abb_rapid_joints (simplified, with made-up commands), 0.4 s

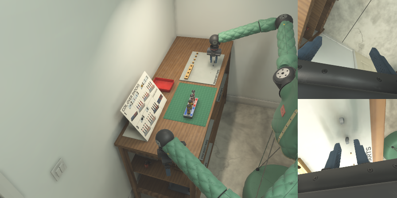R joints 56 112 -73 104 98 -72 -76, 413 -854 55, 0 0 -100, -94 35 0, 30. L joints 91 46 -77 95 92 -103 50, 821 257 231, 0 0 -100, 0 100 0, 110. Torso joints 582. Base. Camera 755 1018 1395, 10 -73 -67, -99 -3 -12
T_ROB_R: MoveAbsJ [56.0,111.9,-73.0,104.4,98.4,-72.2,-76.4], v10, fine, tool0;
T_ROB_R: g_MoveTo 30.1;
T_ROB_L: MoveAbsJ [91.2,46.0,-77.2,95.4,91.9,-103.3,49.7], v10, fine, tool0;
T_ROB_L: g_MoveTo 110.0;
Set_torso [581.9];
Set_base [0.0,0.0,0.0];

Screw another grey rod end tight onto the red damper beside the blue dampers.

T_ROB_R: MoveAbsJ [55.2,111.2,-74.6,104.3,97.7,-69.9,-76.0], v60, fine, tool0;
